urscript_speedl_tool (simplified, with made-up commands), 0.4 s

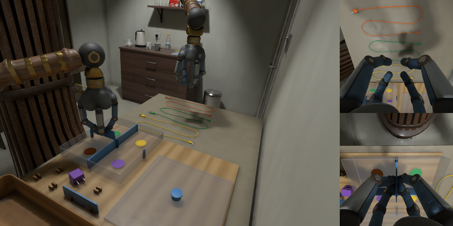R -234 417 650, 3 100 -1, 95 -3 32, 2, tips 0 -11 177, 11 1 177, 1 11 177, -11 0 177. L 111 290 925, 0 100 0, 95 0 32, 40, tips 0 30 179, 30 0 179, 0 -30 179, -30 0 179. Base. Camera 483, 3 45 89, 100 -7 0

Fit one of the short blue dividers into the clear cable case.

right: speedl(in_tool([0.004, 0.003, 0.002, 0.00, 0.03, -0.07]), a=5)
right: rq_move(255)
right: set_thumb([0.000, 0.000, 0.000])
right: set_index([0.000, 0.000, 0.000])
right: set_middle([0.000, 0.000, 0.000])
right: set_ring([0.000, 0.000, 0.000])
left: speedl(in_tool([0.000, 0.000, 0.000, 0.00, 0.00, 0.00]), a=5)
left: rq_move(203)
left: set_thumb([0.000, 0.000, 0.000])
left: set_index([0.000, 0.000, 0.000])
left: set_middle([0.000, 0.000, 0.000])
left: set_ring([0.000, 0.000, 0.000])
set_base([0.000, 0.000, 0.000])
